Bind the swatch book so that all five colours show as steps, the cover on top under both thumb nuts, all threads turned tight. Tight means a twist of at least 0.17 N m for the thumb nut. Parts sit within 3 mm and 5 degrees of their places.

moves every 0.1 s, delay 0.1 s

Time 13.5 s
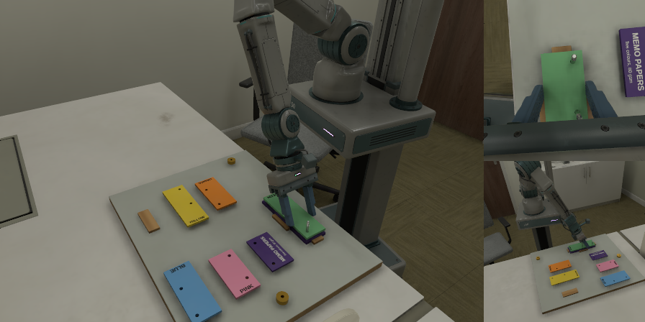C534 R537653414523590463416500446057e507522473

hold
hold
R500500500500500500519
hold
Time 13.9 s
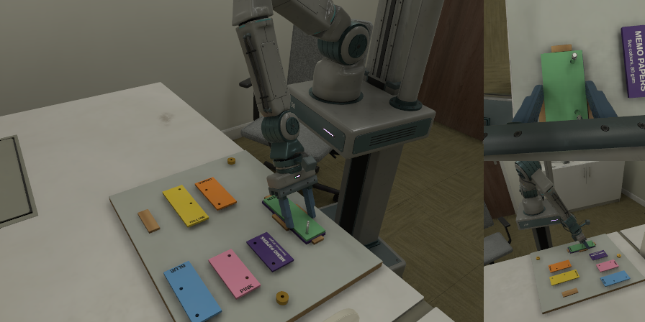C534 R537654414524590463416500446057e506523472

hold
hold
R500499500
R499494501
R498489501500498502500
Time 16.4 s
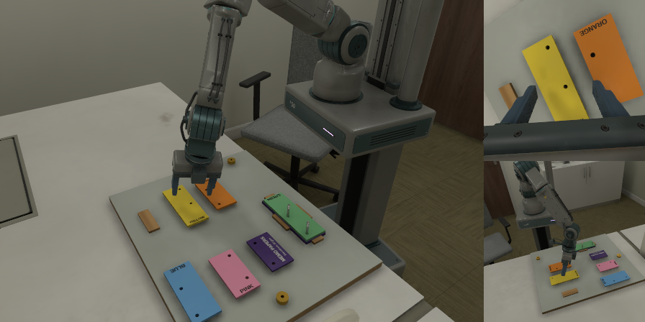C534 R468647433479594525595514529076e503526473

R487506505511485496500
R494506502505493499500
hold
hold
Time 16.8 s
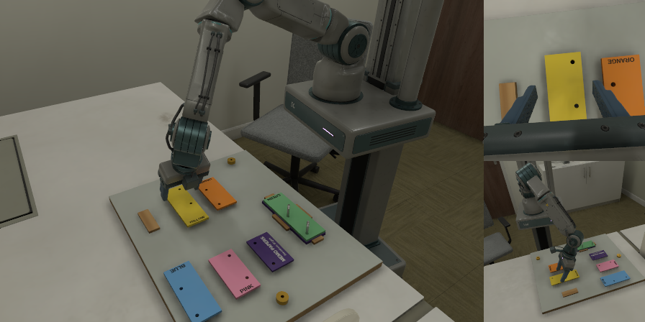C534 R462649435477591536584500554076e500533471

R500500500500500500500
hold
hold
R500504501
R500509502
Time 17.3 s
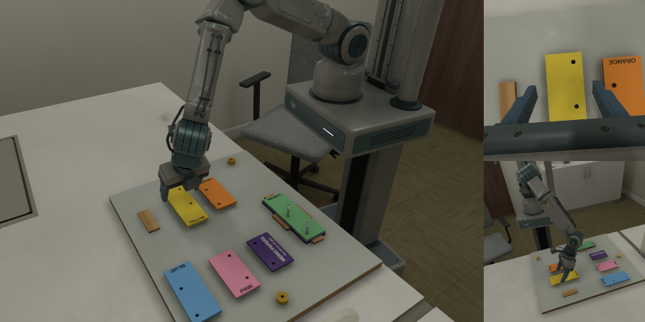C534 R462649435477590536584500554076e500533471

R500512503
R500511502
R500508501
R500505500
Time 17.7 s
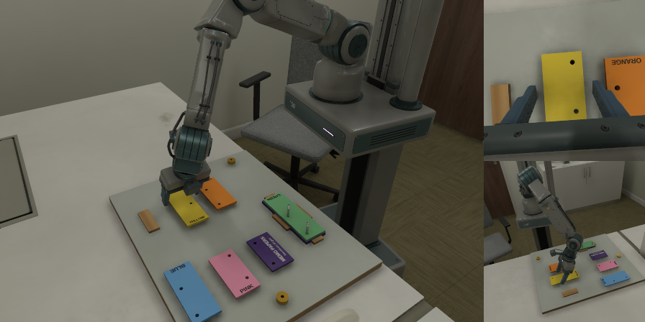C534 R462654436477590536584500554076e499535470

hold
hold
hold
R500500500500500500474
hold
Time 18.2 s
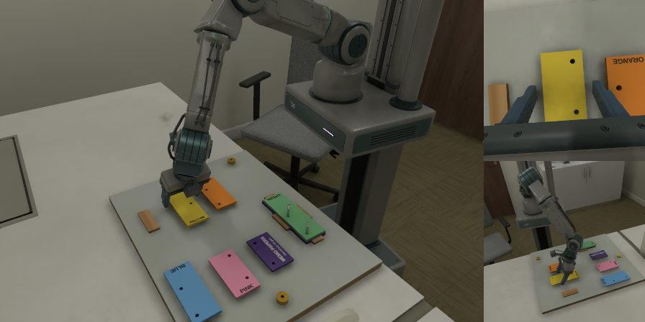C534 R462655436477590536584500554076e499536469

hold
hold
R500496500500501500500
R501491500499501500492
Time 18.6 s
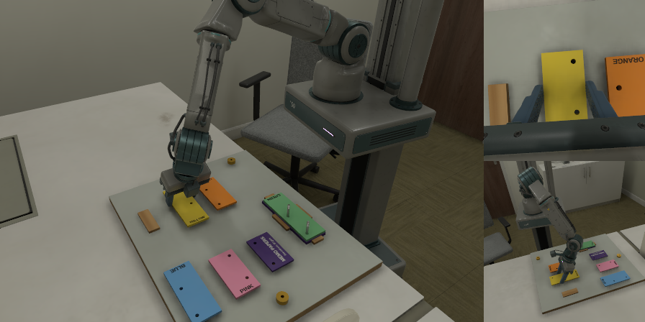C534 R462655436477590536584500554057e499536469

R505484498496506501500
R513477496490514504500
R522474492483524506500
R531475489476533508500
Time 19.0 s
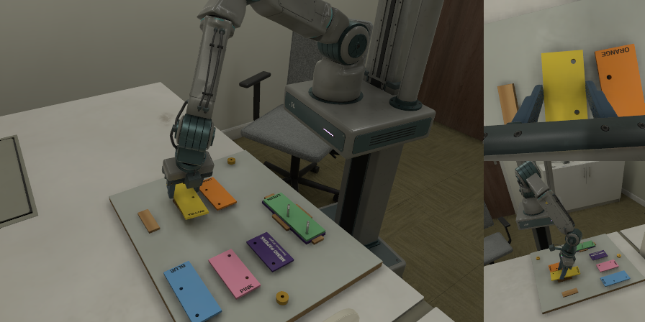C534 R465647435478593530591508541057e501530472

R536478487473540507500e524460514
R539480487472544504500
R539482487473545500500
R540484487474546497500
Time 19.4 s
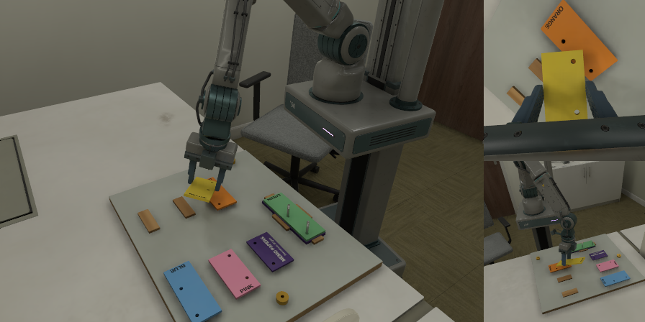C534 R480638430479598505595521477057e512513477

R540487487476547493500
R540489487478547490500
R540493488480547486500
R542497488483547483500
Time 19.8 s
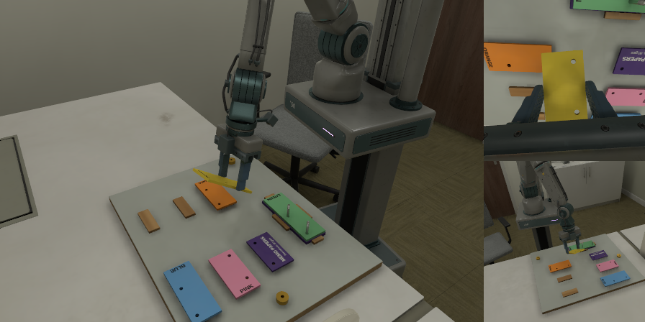C534 R497633424486598484558495419057e524502477

R542501489486546480500
R542504489489546477500
R542507490493545474500
R542509490496545472500
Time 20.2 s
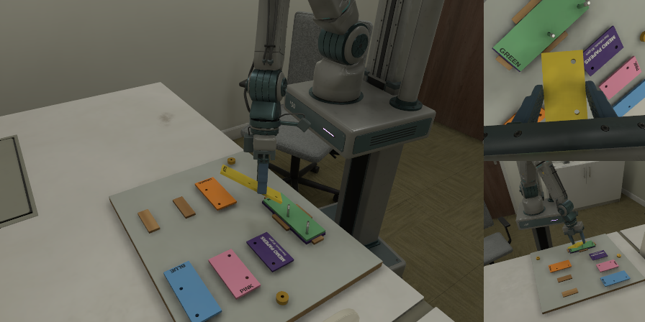C534 R515633419499596471488471405057e527500478

R541511490499543472500
R540513491501541472500
R534514492502534475500
R524513495502524482500
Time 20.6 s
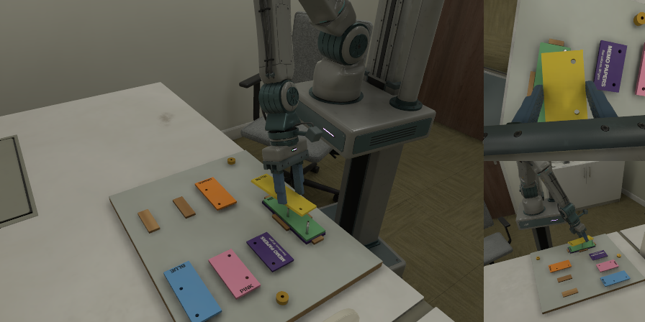C534 R532638415517592465427488433057e520506478

R513510497502513490500
R506507499501505496500
R501504499
R500502500
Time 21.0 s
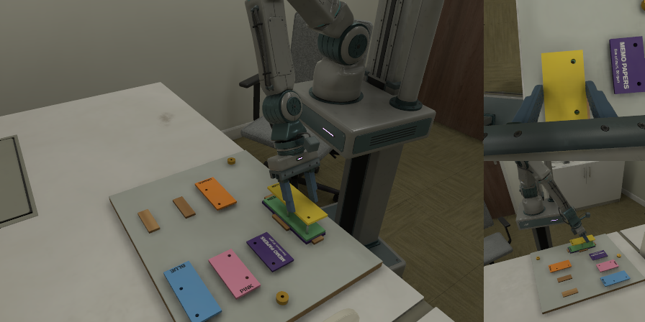C534 R537642414523590464416500446057e513512477

hold
hold
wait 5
R500502500500499499500
R500503500501499498500
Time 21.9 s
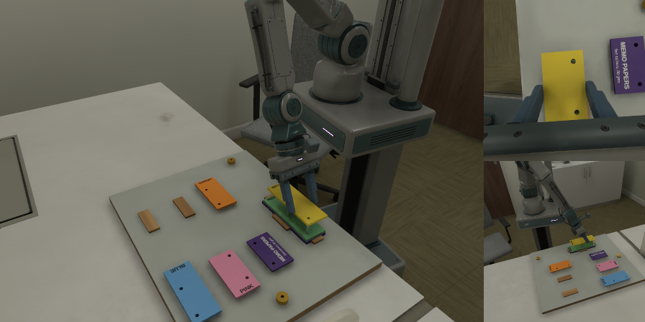C534 R537643414523590464416500446057e513512476

R500505500501499499500
R500505500
R500505500
R500505501
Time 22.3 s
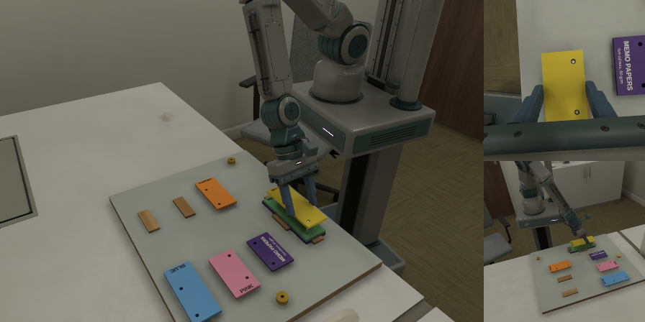C534 R537645414525590465416502445057e512514475

R500506501
R500506500
R500505499
R500505500
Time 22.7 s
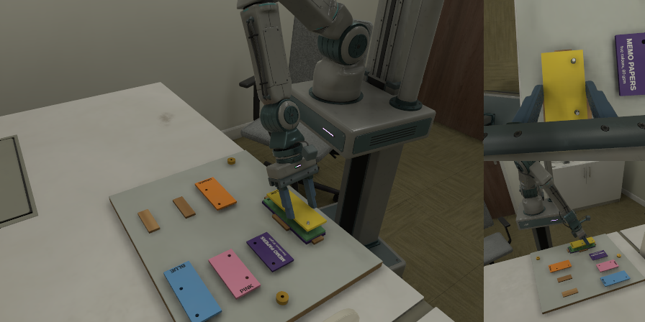C534 R537647414525590465416502445057e510516475

R500505500
R500506500
R500506500
R500505500
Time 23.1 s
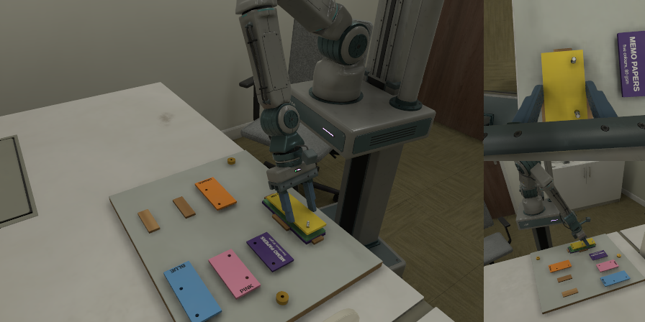C534 R537650414525590465416502445057e509518473

R500505501
R500505501
R499506500
R499504500
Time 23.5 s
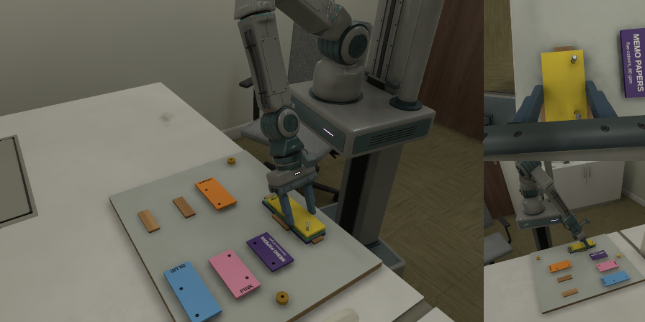C534 R537652414525590465416502445057e508520472

R500502500
hold
hold
R500500500499500500519
